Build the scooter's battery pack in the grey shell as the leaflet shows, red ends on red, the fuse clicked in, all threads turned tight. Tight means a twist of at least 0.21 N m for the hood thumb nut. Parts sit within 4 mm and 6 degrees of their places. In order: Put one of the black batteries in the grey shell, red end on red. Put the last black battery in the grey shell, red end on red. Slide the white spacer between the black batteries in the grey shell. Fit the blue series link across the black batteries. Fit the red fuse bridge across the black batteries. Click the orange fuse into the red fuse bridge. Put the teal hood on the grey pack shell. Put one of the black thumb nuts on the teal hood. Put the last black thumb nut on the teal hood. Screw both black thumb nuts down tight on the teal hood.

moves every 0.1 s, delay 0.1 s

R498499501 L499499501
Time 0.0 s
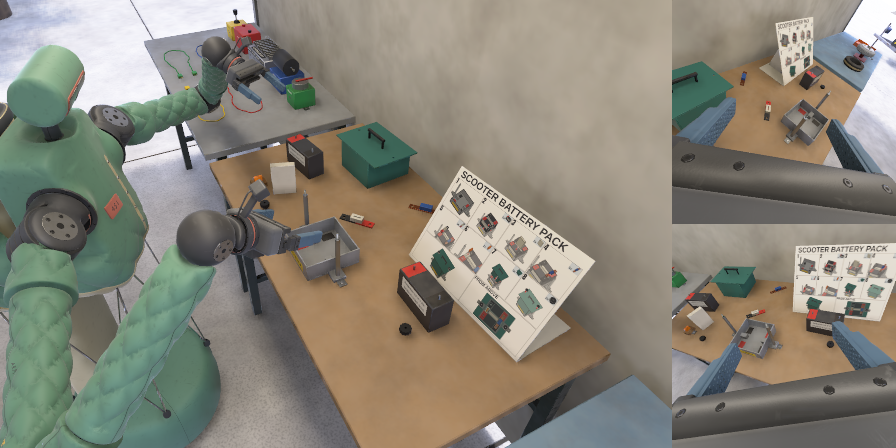C541 R484653428555548568580494440110e381708327 L457664584577540450450490414110e372722698

R498497501 L499498501
R499494501e505498502 L499494501e502498499
R499489500e504493502 L498489501e502492499
R498483500e504487502 L498484501e501487499
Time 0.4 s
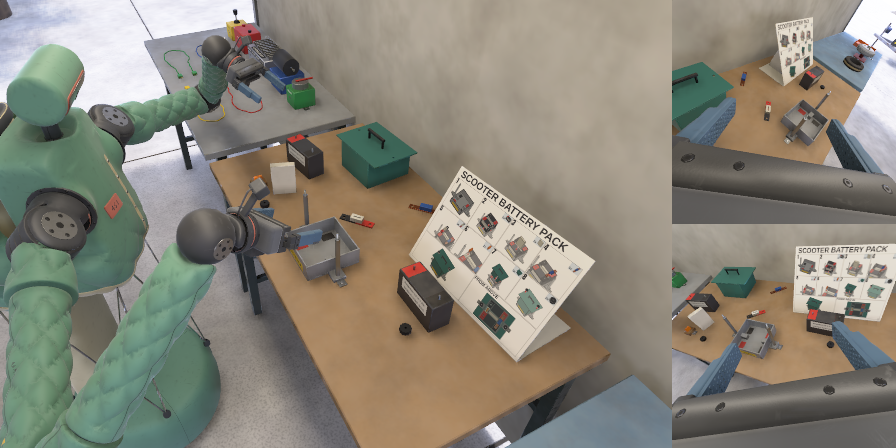C541 R484652428555548568580494440110e381708327 L457662584577540450450490414110e373722698

R498479501e505484502 L498480501e502484498
R498475501e506481503 L499475501e504480498
R498473501e508480503 L499472501e506478498
R499473500e508481503 L499474500e506479498
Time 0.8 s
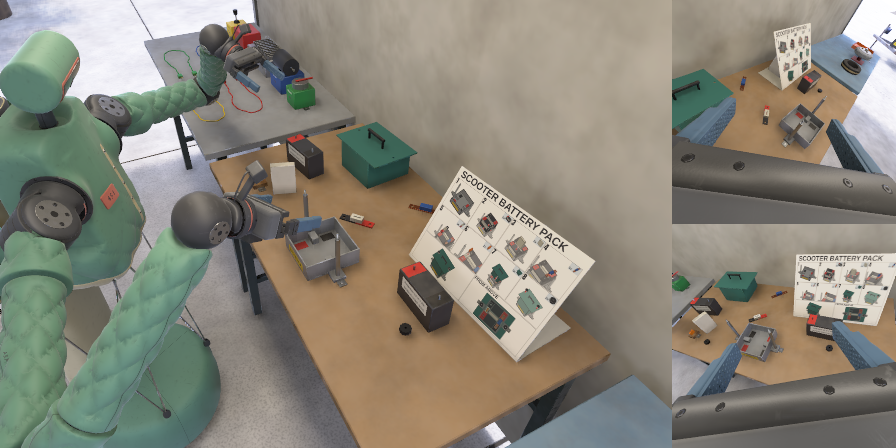C541 R483644428555548568580494440110e382700327 L457655584577540450450490414110e373714698

R499474500e508481503 L499475500e504479498
R498477501e505481502 L498477501e502480499
R498479501e504482502 L498479501e501482499
R498477501e505482502 L498478501e502482499
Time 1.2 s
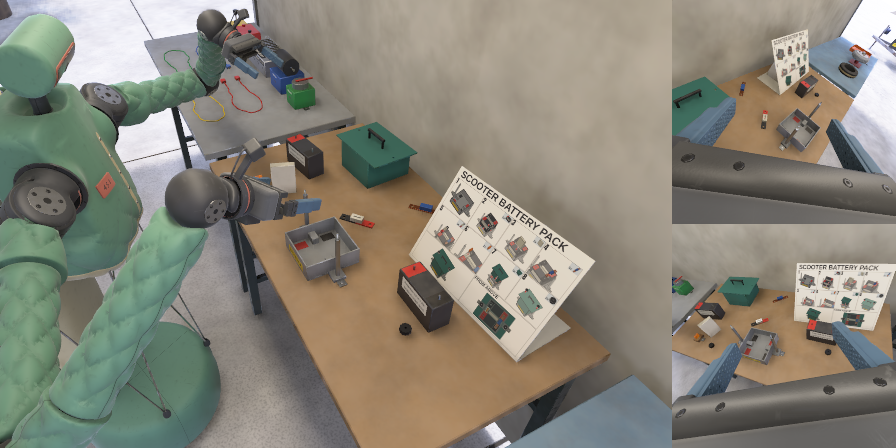C541 R484634428555548568580494440110e382690328 L457645584577540450450490414110e374704698

R498479501e505483502 L498479501e502483498
R498478500e505482503 L499478501e502482498
R499476500e505481503 L499477501e502480498
R499475501e505480502 L499476501e502479499
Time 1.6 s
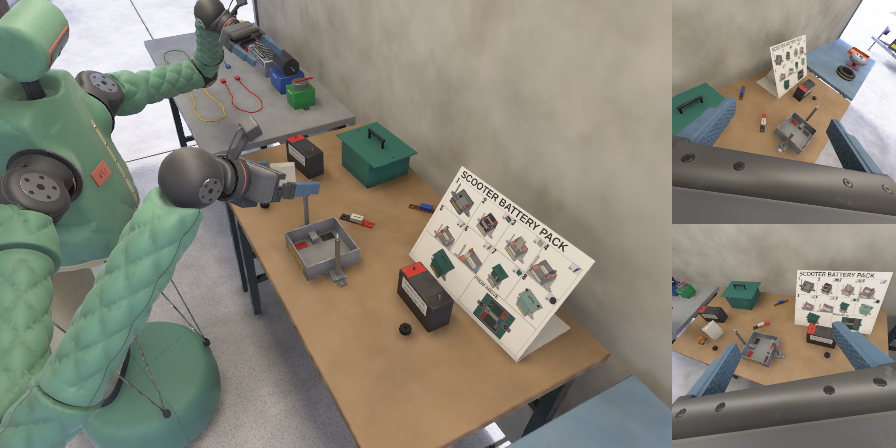C541 R483624428555548568580494440110e382682328 L457635584577540450450490414110e374695698

R498476501e506480502 L498476501e503480499
R498480501e505483502 L498479501e502483498
R498478500e506483503 L498478501e503482498
R498476500e506482503 L499477501e503481498
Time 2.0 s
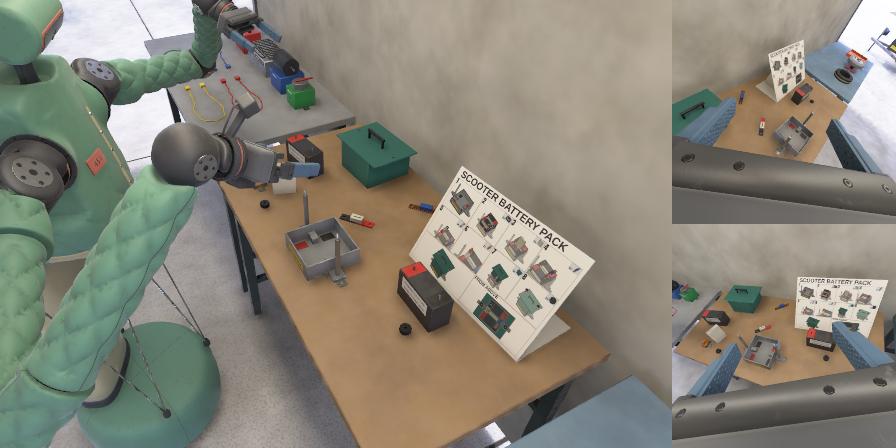C541 R484615428555548568580494440110e382672328 L457626584577540450450490414110e374686698

R498476501e505481502 L499477501e502481498
R498477501e505480502 L498477501e502480499
R498478501e505481502 L498477501e502481499
R498477500e506483503 L498478501e503482498
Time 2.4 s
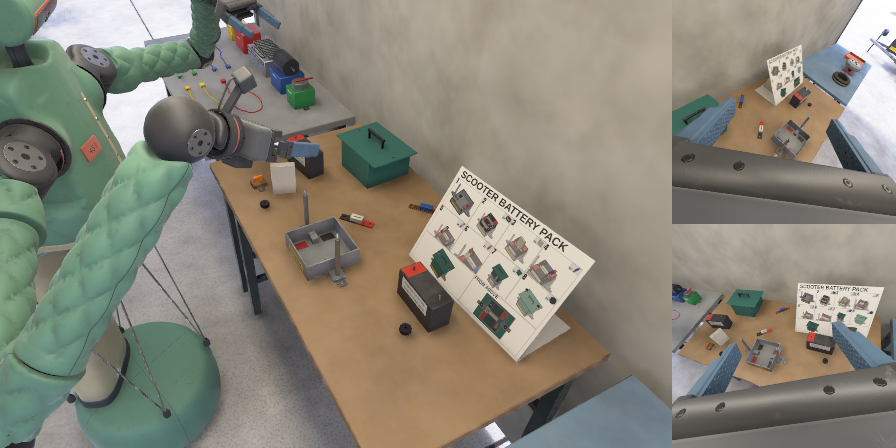C541 R484605428555548568580494440110e382663327 L457616584577540450450490414110e374676698

R499477501e506482503 L499478501e503481498
R499477501e506481503 L499478501e502481499
R498479501e504482502 L498479501e501482499
R498481500e502482501 L498481501e499483499
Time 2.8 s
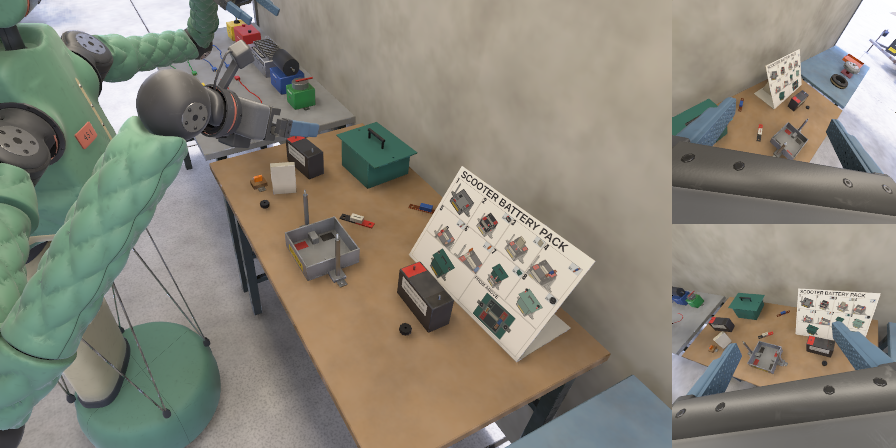C541 R484596428555548568580494440110e382654328 L457607584577540450450490414110e374667698

R498486500e501486501 L498486501e499487499
R498491501e504493502 L498491501e501493499
R498496501 L498496501
hold
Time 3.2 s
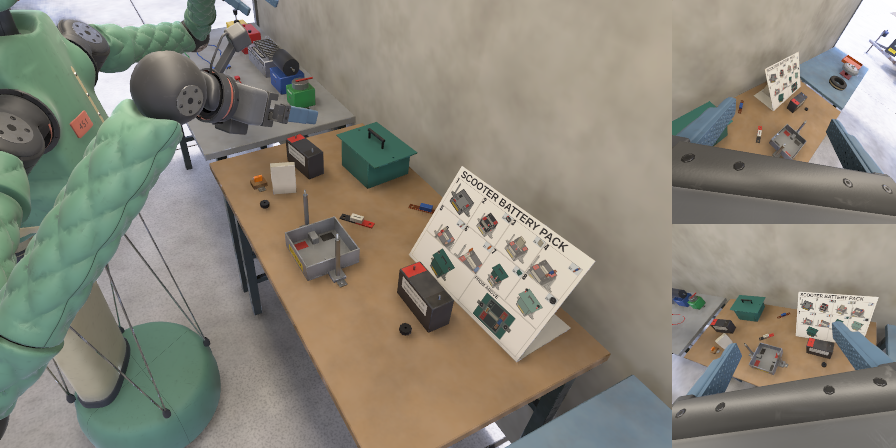C541 R483592428555548568580494440110e381646327 L456603584577540450450490414110e372661698

hold
hold
L498498501
B500499501
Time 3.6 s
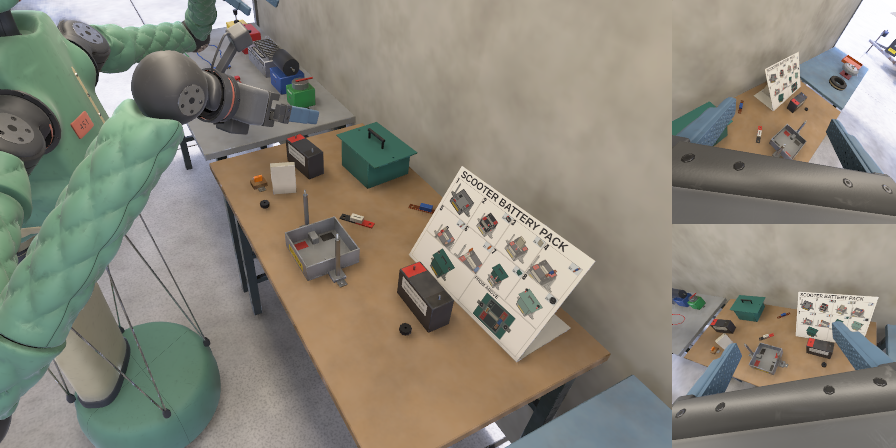C541 R484592428555548568580494440110e381647327 L457603584577540450450490414110e372661698

B501494505
B502486511
B504476518
B506468525
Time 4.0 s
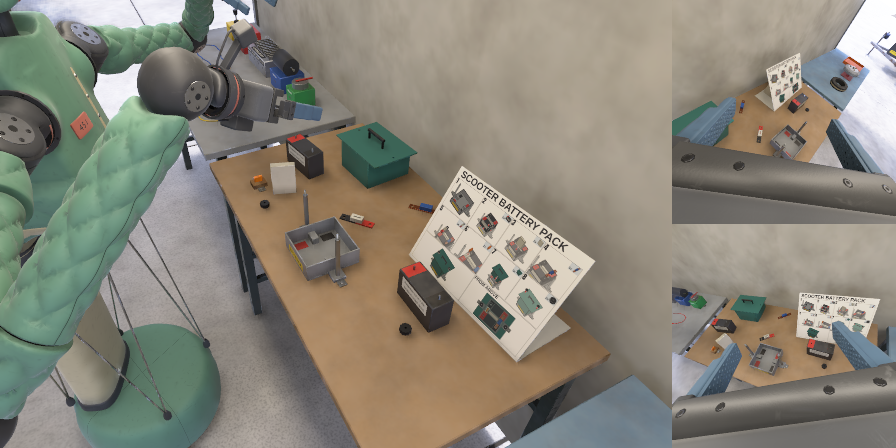C541 R486591429553548569581494442110e384647325 L456603585578539452452490413110e370661697

B508461531
B509454535
B510448540
B511446543
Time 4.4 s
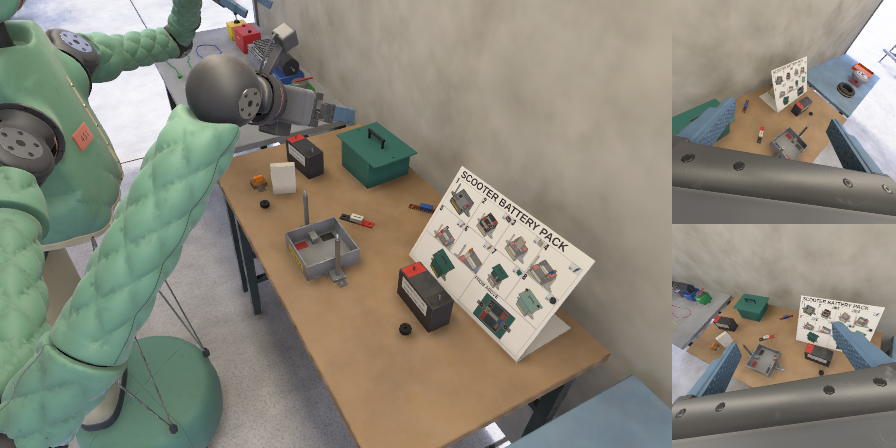C541 R497592427548548573586494449110e404647317 L454603580582540458459490409110e360661685

B511445543
B511444543
B511445543
B510449540
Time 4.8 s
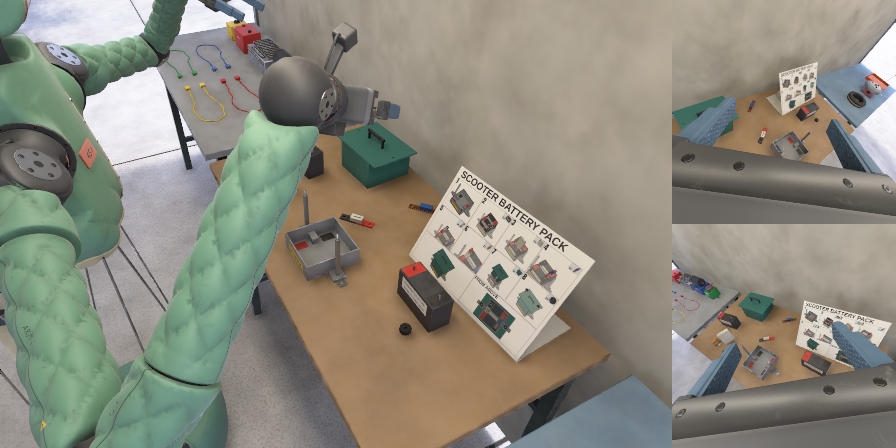C541 R515592428537548580592494461110e436647307 L451602573587540471472490404110e344661666

B510452537
B508458533
B507465528
B505474521
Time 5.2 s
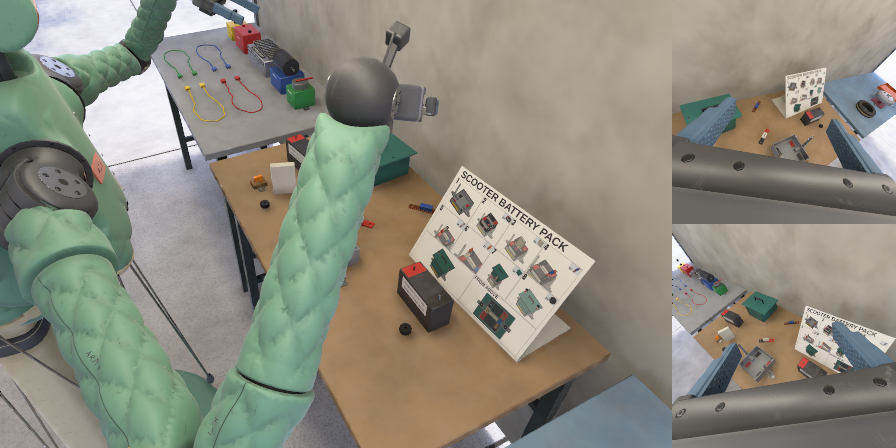C541 R528592430529548583595494470110e464647302 L450602569589540479481490402110e332661649

B503482514
hold
hold
hold
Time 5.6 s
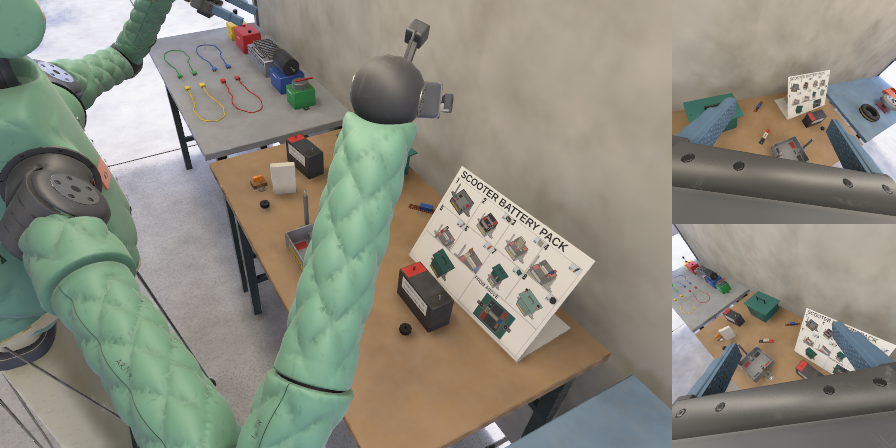C541 R533592432525548584596494474110e476647301 L450602567590540483486490402110e327661642

hold
hold
hold
hold
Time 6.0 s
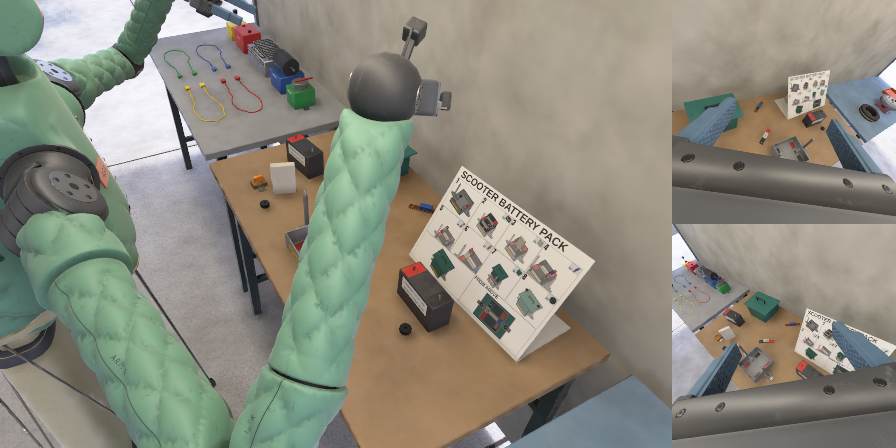C541 R532592432525548584596494474110e475647300 L449602568590540483486490402110e329661642

hold
hold
hold
hold
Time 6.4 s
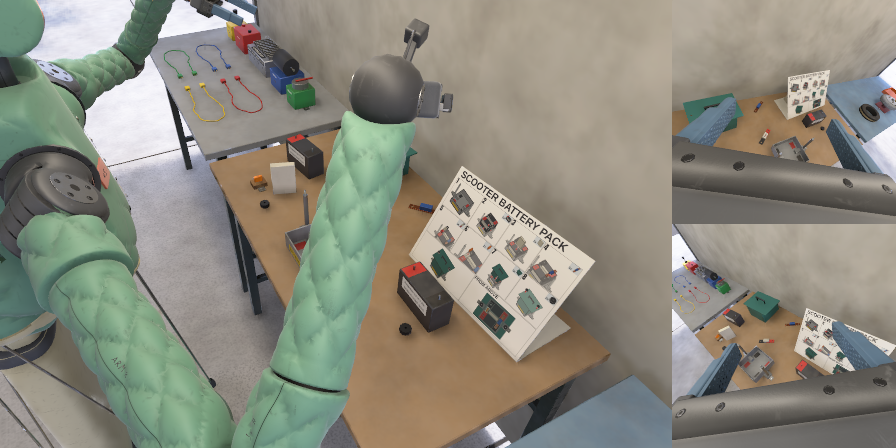C541 R533592432525548584596494474110e475646300 L450602567590540483486490402110e329661642

L503508507500498500482
L509516514500495501500
L514521521501490503500
L517523526501484505500
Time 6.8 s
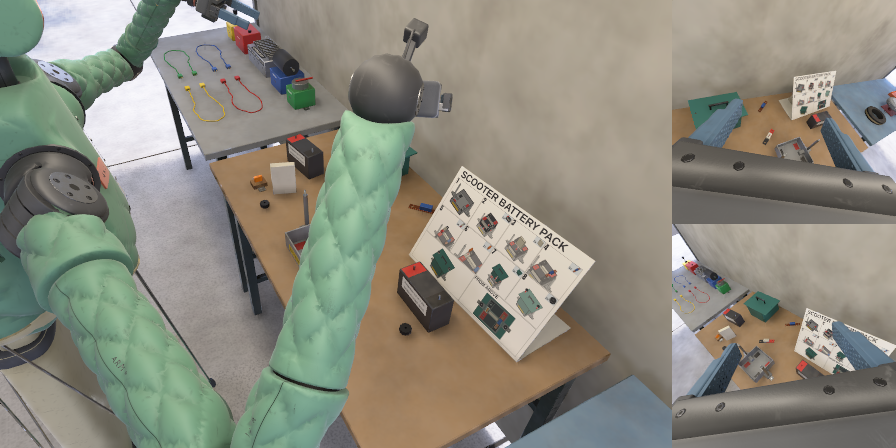C541 R533592432525548584596494474110e475647300 L452607571590541487490490401092e327662641

L521532531501477507500
L523539533501472508500
L519544531500470509500
L515548528499469509500
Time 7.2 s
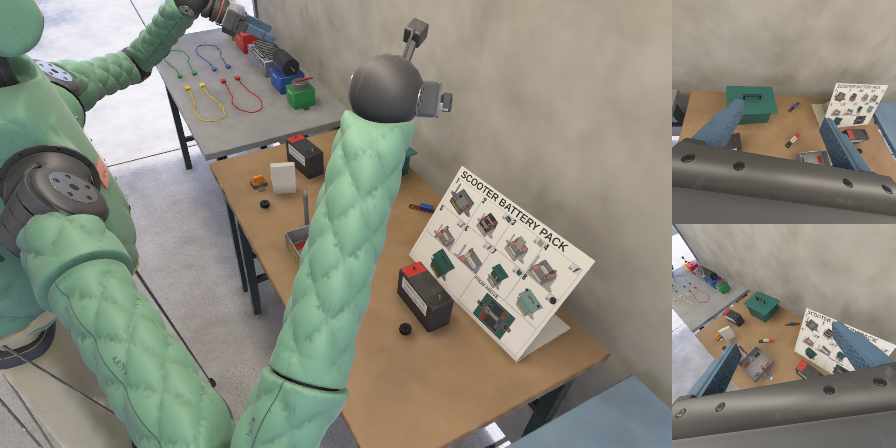C541 R533592432525548584596494474110e475647300 L462622584585550518525492403092e334664641

L507550522498470508500
L499551518497470508500e527512494
L492552515496469508500e518495500
L490550514495470508500e514482504
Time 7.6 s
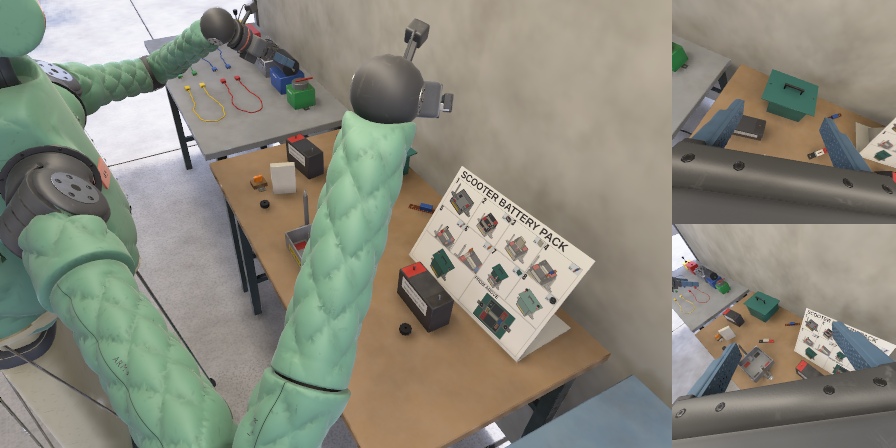C541 R533592432525548584596494474110e475647300 L465644592563561548564494423092e346671638

L495548517494470507500e517480504
L502546520493471506500e522483502
L507544521493472505500e524480502
L508541519493474504500e522472504
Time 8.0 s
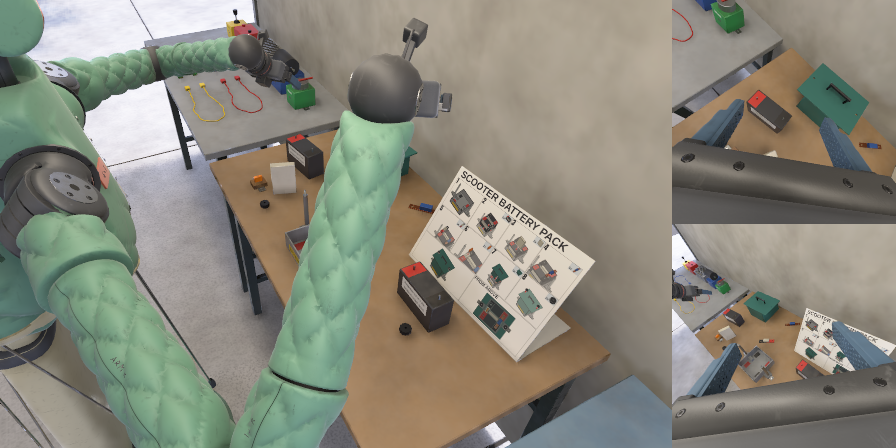C541 R532592432525548584596494474110e474646300 L465664600532570564591496458092e352663640

L506541519492473503500e521469504
L505544519491472502500e522475501
L506546519490470501500e522490498
L507547519490470500500e523500495
